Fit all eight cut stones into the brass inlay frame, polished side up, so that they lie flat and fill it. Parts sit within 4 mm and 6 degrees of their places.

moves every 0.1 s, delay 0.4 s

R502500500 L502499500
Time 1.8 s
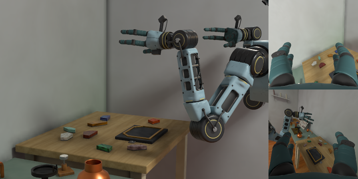C509 R589512659415507447447477582112t519434631i519566631m481566631r481434631e642584677 L502516597426507567565530570112t519566631i519434631m481434631r481566631e563585554

hold
L500499501498499502500
L498499502494498504500e497499502
L495499504489496507500e494497504
L492498506485494510500e490496506
L489497507480491513500e488495507
L487494507475489516500e486493508
L486490506471487520500e485491510
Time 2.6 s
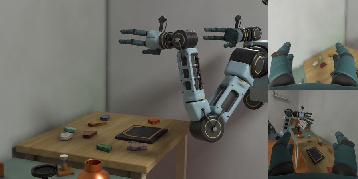C509 R590513659415507447447477582112t519434631i519566631m481566631r481434631e642584677 L501516597425508565564534569112t519566631i519434631m481434631r481566631e563585554

R502499500 L485484504467484524500e484490511
L485476502464481528500e484490512
L486466499462478532500e484490513
L488454495460474538500e486491515
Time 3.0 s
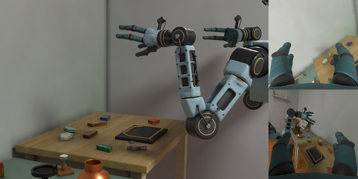C509 R589513659415507448447477582112t519434631i519566631m481566631r481434631e642584677 L497515599417510555550558564112t519566631i519434631m481434631r481566631e560584556

L492441492458470544500e489494516
L499429490455465552500e494498516
L509424492453462557500e499503516
L520429499452461558500e505509515
